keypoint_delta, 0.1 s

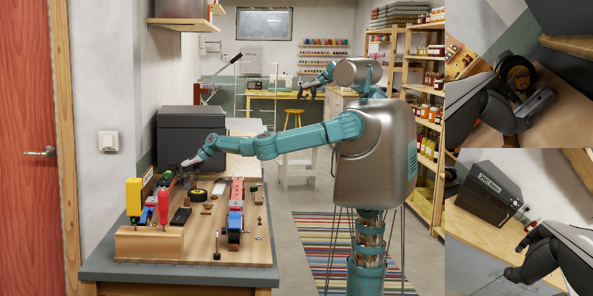R 430 277 2427, -17 98 5, -94 -18 30, 21, tips 15 22 125, 15 72 126, 6 44 74. L -142 583 1976, -8 100 1, 99 8 -6, 14, tips 15 -25 124, 15 -64 125, 6 -44 70. Base. Camera 1495, 0 21 98, 100 -1 0

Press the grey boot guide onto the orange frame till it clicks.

R500500500504501499495499501t500500500i500500500m500500500 L500500500486500501513502500t502476492i504524491m500500497 B500500500
